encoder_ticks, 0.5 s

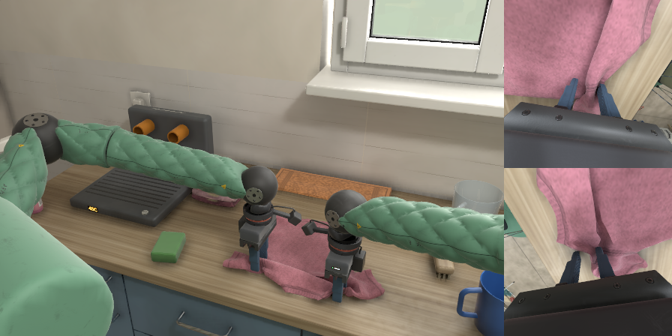R joints 122 48 -123 119 -76 73 -27, 670 -215 17, 0 0 -100, 100 0 0, 29. L joints 108 28 -105 109 -78 79 -12, 696 -9 18, 0 0 -100, -100 0 0, 38. Torso joints 512. Camera -114 -372 744, 80 37 -47, 41 -91 -2
3434,2595,648,3402,1186,2878,1741,29,3274,2365,848,3287,1163,2942,1907,38,512

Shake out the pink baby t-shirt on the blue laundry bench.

3443,2598,656,3400,1198,2891,1736,35,3282,2367,856,3286,1173,2952,1905,45,513
